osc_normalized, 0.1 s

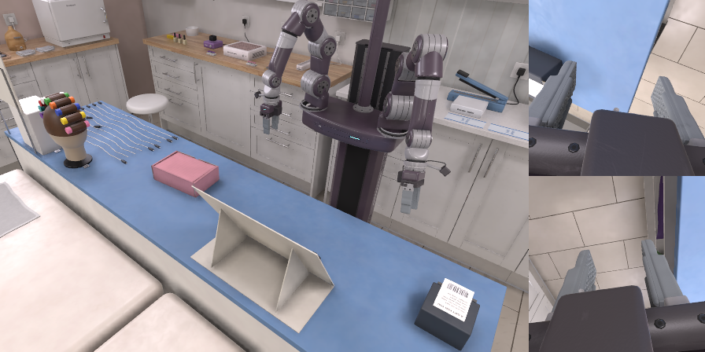R 268 -271 164, -1 0 -100, 100 1 -1, 50. L 384 390 140, 37 23 -90, -93 3 -37, 80. Base. Camera 1373 557 860, -65 -51 -57, -62 78 2

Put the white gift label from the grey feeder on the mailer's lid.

[0.000, 0.000, 0.000, 0.000, 0.000, 0.000, -0.05, 0.086, 0.153, -0.006, 0.066, -0.083, 0.003, -0.69, 0.000, 0.000, 0.000]
